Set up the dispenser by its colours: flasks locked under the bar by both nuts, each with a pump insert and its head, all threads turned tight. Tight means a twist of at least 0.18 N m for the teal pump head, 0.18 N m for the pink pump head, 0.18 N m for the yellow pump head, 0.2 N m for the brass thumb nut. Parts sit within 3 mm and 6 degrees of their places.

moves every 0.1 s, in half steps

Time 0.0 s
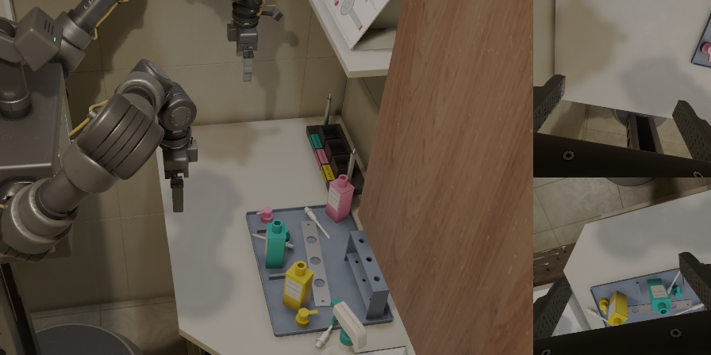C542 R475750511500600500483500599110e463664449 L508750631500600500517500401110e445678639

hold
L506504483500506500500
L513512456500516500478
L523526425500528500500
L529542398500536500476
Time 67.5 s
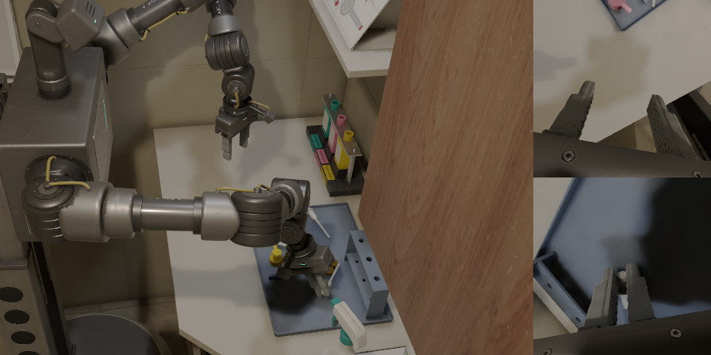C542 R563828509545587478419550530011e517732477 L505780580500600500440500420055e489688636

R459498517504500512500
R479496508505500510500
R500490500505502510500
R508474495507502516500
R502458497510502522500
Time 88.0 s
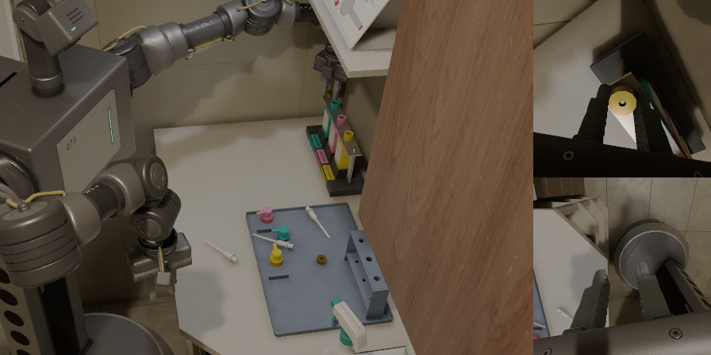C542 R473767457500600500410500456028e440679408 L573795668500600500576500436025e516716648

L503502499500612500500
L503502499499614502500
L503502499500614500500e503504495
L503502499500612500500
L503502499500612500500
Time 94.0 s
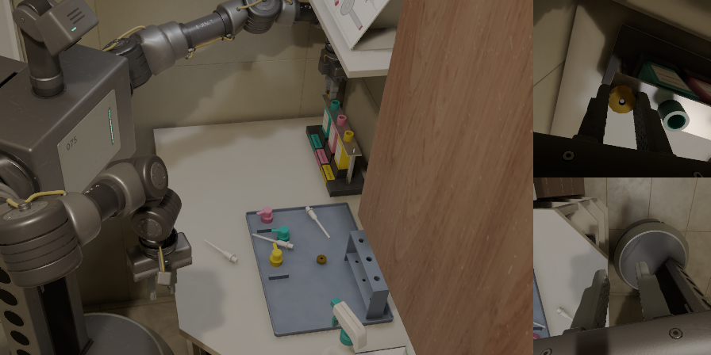C542 R473767457500600500410500456028e440679408 L574795668500600500532500405025e516716648

L501500498500620500500
L501500498499618502500
L501500498499618502500e502498497
L501500498500610500510e502508501
L501500498500570500507
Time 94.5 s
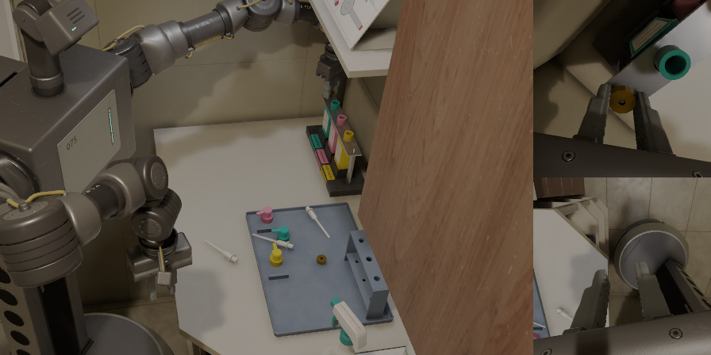C542 R473767457500600500410500456028e440679408 L574795668500600500427500432025e516714648

hold
L501500498498504499500
L500500500500492500500
L500498500500452500500
L500498500500406500500
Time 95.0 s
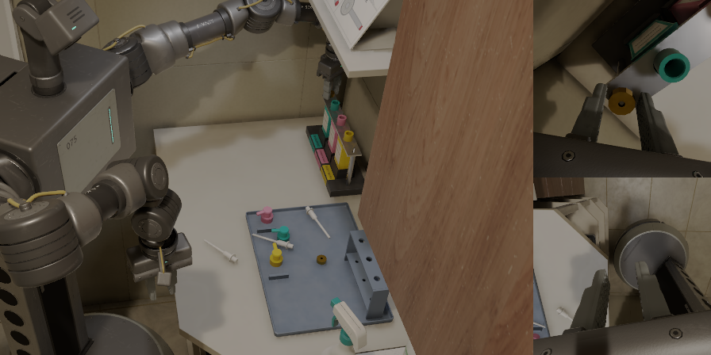C542 R473767457500600500410500456028e440679408 L574794668500600500440500420032e516715647

L498500499500384500500
L498502499500382500500
L498500499500380500500e502508497
L497500501500380500500e498498499
L500498500500382500500e500496500
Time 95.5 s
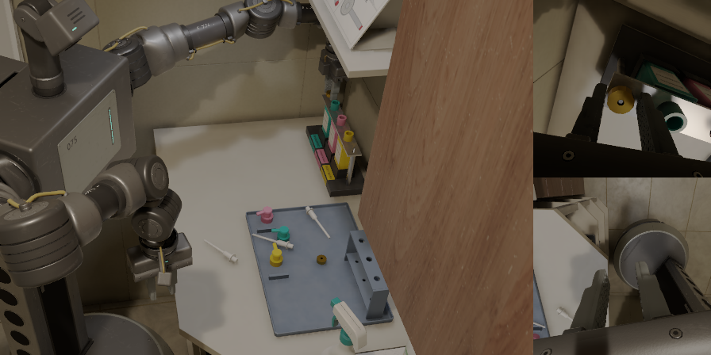C542 R473767457500600500410500456028e440679408 L574795668500600500544500410032e517718646

L500500500500382500500
L500500500500382500500e505508496
L500500500500390500468
L499500502500430500500
L498500499500472500500
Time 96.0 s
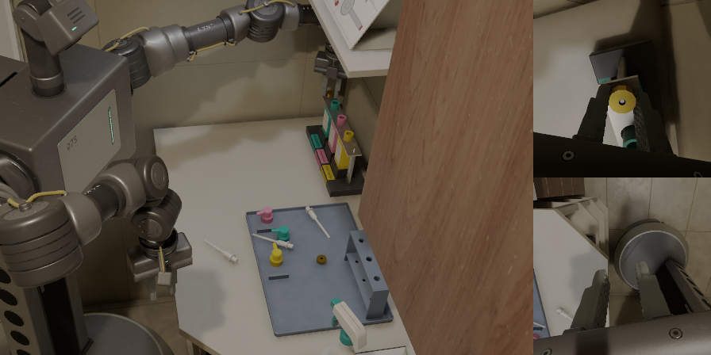C542 R473767457500600500410500456028e440679408 L574795668500600500597500475025e519720645

hold
L501498498500508500500
L501500498500550500500
L501500498500594500500e490484517
L501500498498616499500
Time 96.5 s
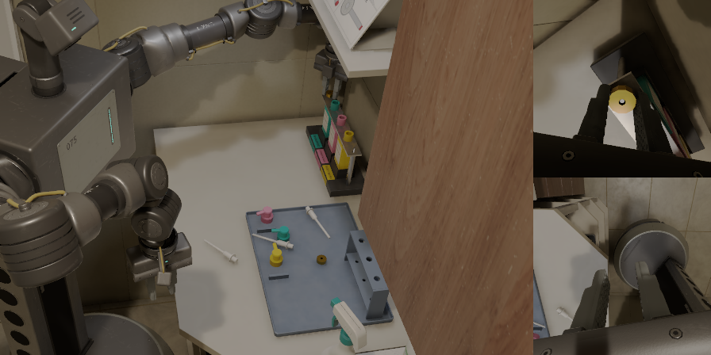C542 R473767457500600500410500456028e440679408 L573795668500600500576500436025e518718646

L501500498498620499500
L501500498500620500500
L501500498500620500500
L501500498500620500500
L501500498500618500500
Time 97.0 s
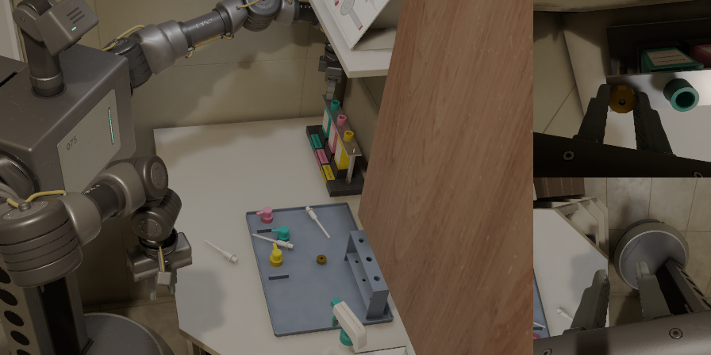C542 R473767457500600500410500456028e440679408 L573795669500600500477500403025e516714648

L501500498500618500500e501502498
L501500498499610502510
L501500498499572502507
L501500498500528500500
hold
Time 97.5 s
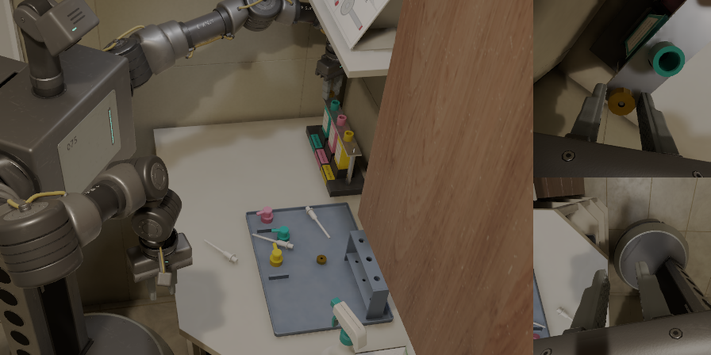C542 R473767457500600500410500456028e440679408 L574795668500600500423500436032e516714647

L500498500500490500500
L500498500500450500500
L500500500500408500500
L499502502500386500500
L500500500500382500500
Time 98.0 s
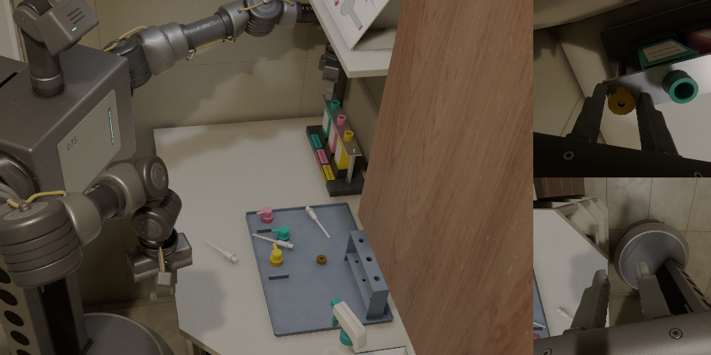C542 R473767457500600500410500456028e440679408 L574795668500600500480500402032e517717646

L498500499500380500500e503510499
L498500499500382500500e499502502
L497498501500382500500e498500503
L500498500500380500500
L500500500500380500500e503506499
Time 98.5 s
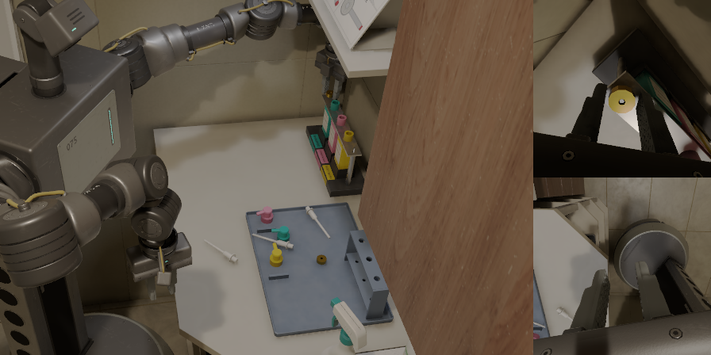C542 R473767457500600500410500456028e440679408 L574795668500600500578500437032e518719646

L501502498500390500468
L500500500500430500500
L498500499500472500500
hold
hold
hold
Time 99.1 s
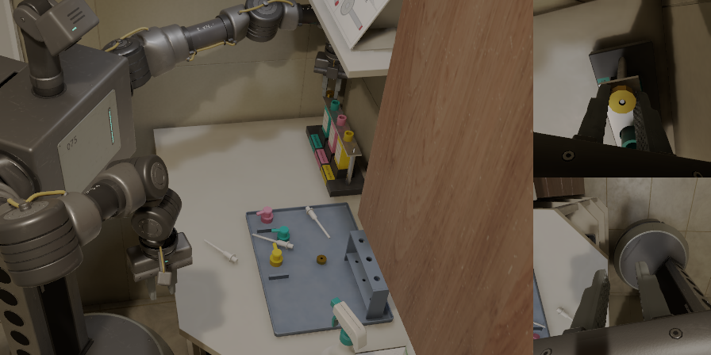C542 R473767457500600500410500456028e440679408 L574795668500600500597500475025e518720645

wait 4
L501498498
hold
hold
L501498498500550500500e495488509
L501498498500598500500
L501498498500616500500
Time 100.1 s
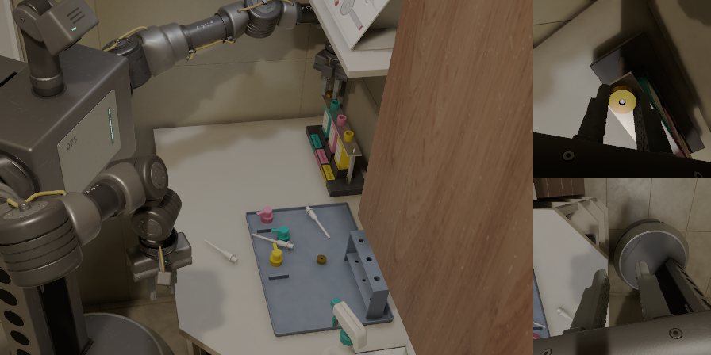C542 R473767457500600500410500456028e440679408 L573795668500600500576500435025e517718646

L501498498500620500500
L502498497500620500500
L502498497500618500500
L502498497500620500500
L502498497500618500500
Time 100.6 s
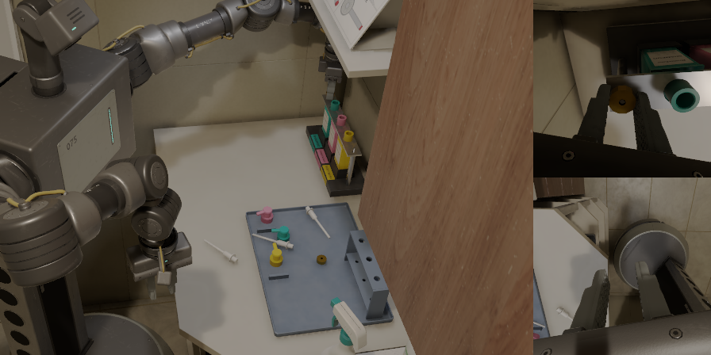C542 R473767457500600500410500456028e440679408 L573795669500600500477500403025e516715648

L502498497500620500500e500498500
L502498497500612500510
L502498497500572500507
hold
hold
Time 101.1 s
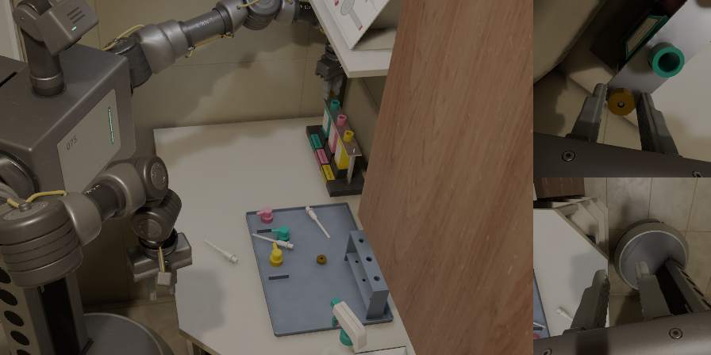C542 R473767457500600500410500456028e440679408 L574795668500600500423500436032e516713648

L498500499500492500500
L499500502500452500500
L499500502500408500500
L500500500500386500500
L498500499500382500500
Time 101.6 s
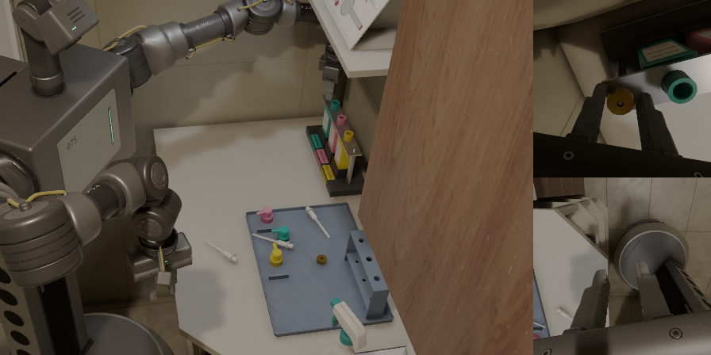C542 R473767457500600500410500456028e440679408 L574795668500600500480500402032e517716647

L498500499500380500500
L497500501500380500500e503508495
L500500500500382500500e501498498
L500498500500382500500
L498498499500382500500e502504501
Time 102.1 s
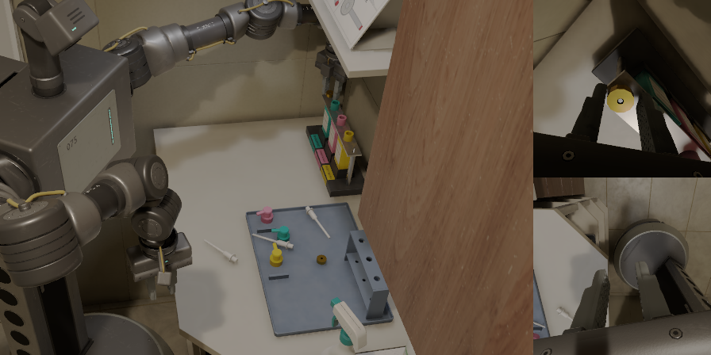C542 R473767457500600500410500456028e440679408 L574795668500600500578500437032e518718646

L500500500500388500468
L500500500500428500500
hold
hold
L501500498500510500500
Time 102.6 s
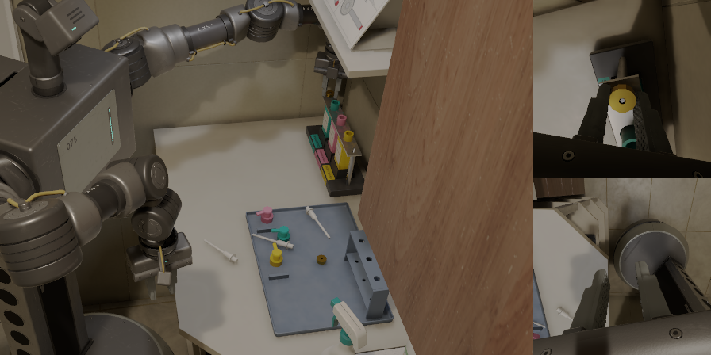C542 R473767457500600500410500456028e440679408 L573795668499600500597501474025e518720645

L501500498500550500500
L501500498498592499500e488482516
L501500498498616499500
L503500499500620500500
L503500499500620500500
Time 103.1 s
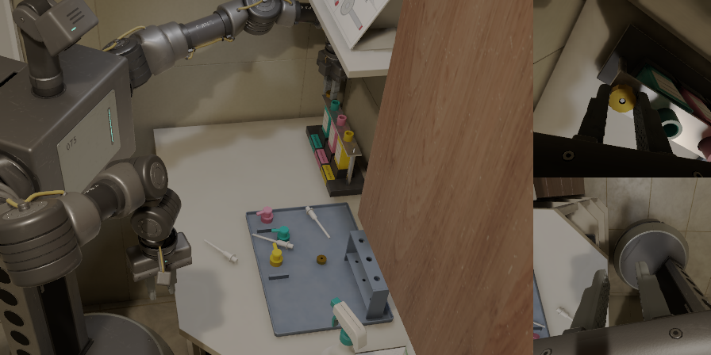C542 R473767457500600500410500456028e440679408 L573795668500600500542500409025e517716647

L504500498498620499500
L504500498500620500500
L502500497500620500500e498496503
L502500497500620500500
L502500497499614502510
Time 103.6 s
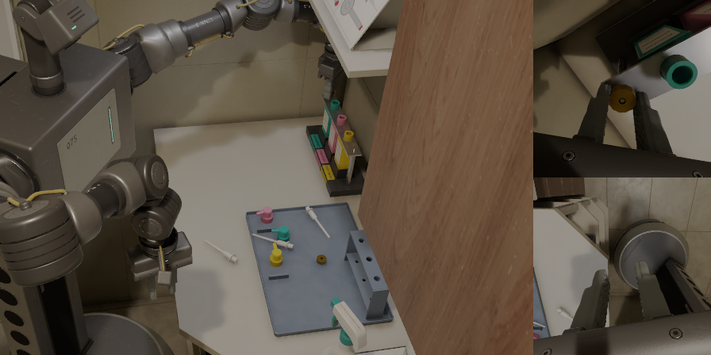C542 R473767457500600500410500456028e440679408 L573795669500600501448500415025e515714648

L503500495497572501507e503500495
L503500495498528499500
L500500500500504500500
L499500502500492500500
L497500501500450500500
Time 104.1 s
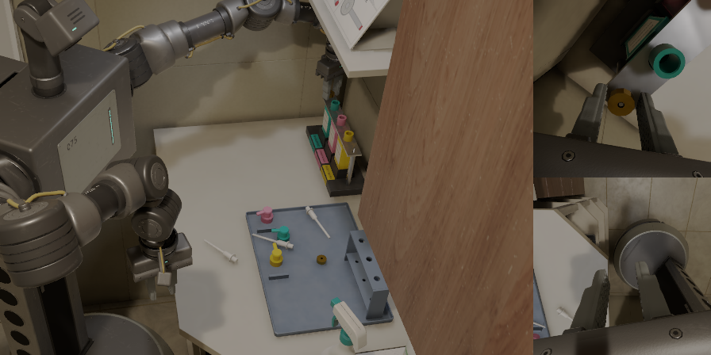C542 R473767457500600500410500456028e440679408 L574795668500600500427500431032e516714648

L500498500500406500500
L500500500500386500500
L499500497500384500500
L498500499500380500500
L497500501500380500500e502506492
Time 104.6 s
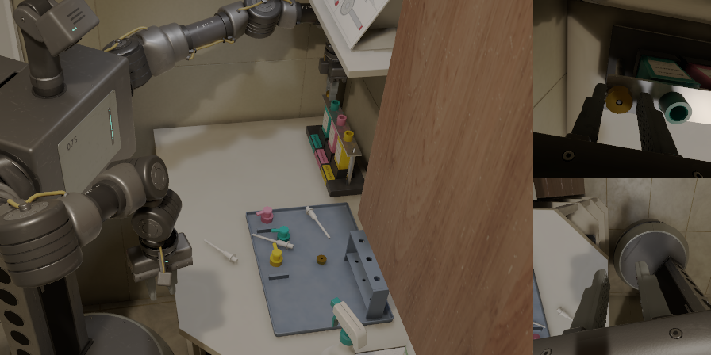C542 R473767457500600500410500456028e440679408 L574795668500600500524500403032e517718647

L499500502500382500500e502500492
L500498500500382500500e501498498
L499500497500380500500
L498500499500390500468
L500500500500430500500
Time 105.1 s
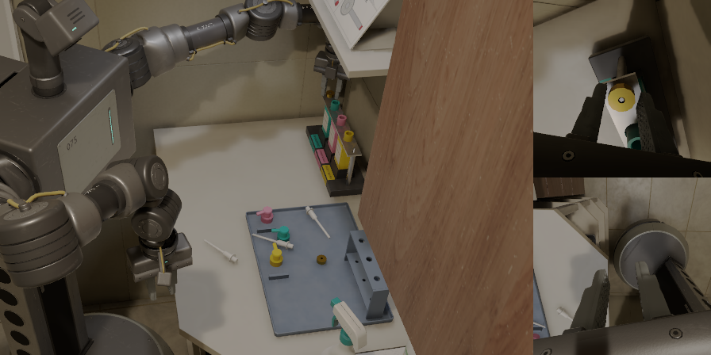C542 R473767457500600500410500456028e440679408 L574795668500600500595500470030e518719646

L500500500500474500500
hold
L501500498500508500500
L501500498500548500500
L501500498500594500500e492484509
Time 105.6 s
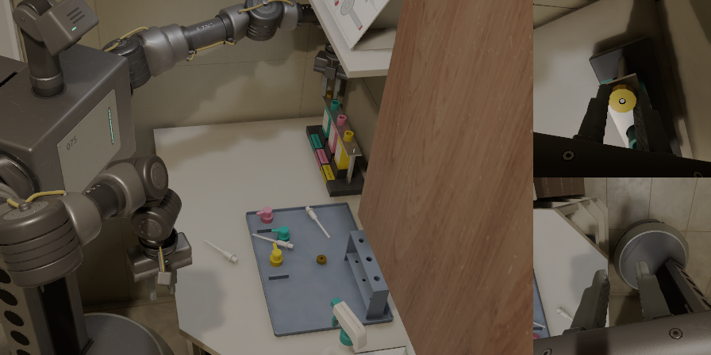C542 R473767457500600500410500456028e440679408 L573795668500600500588500453025e518719646

L501500498500616500500
L503500499500620500500
L503500499500620500500
L503500499500620500500
L504500498500620500500
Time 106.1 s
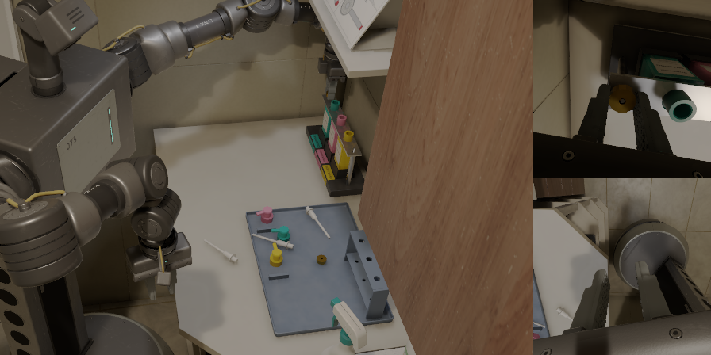C542 R473767457500600500410500456028e440679408 L573795668500600500500500400025e516715648

L502500497500620500500
L502500497499622502500e502498497
L502500497499612502510
L503500495500570500507
L503500495498528499500
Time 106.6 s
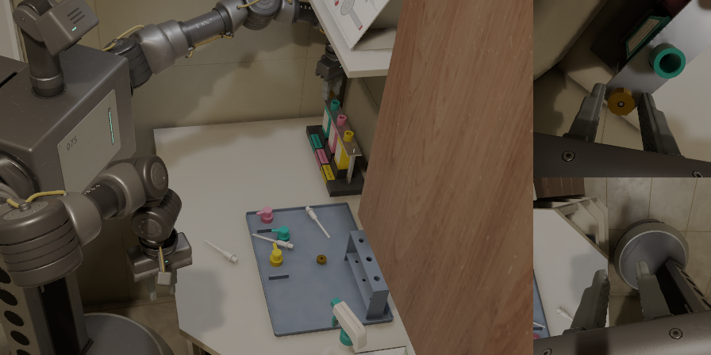C542 R473767457500600500410500456028e440679408 L574795668500600500424500435035e516713648

hold
L499500502500492500500
L499500502500450500500
L497500501500408500500
L498500499500386500500
